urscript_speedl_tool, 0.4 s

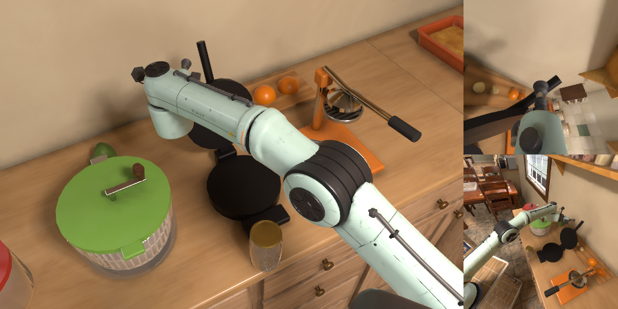R -134 575 790, 7 9 99, 18 -98 8, 40. Camera 1805, -3 76 65, 100 5 0

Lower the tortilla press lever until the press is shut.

speedl(in_tool([-0.002, 0.002, 0.018, 0.00, -0.01, 0.00]), a=5)
rq_move(0)
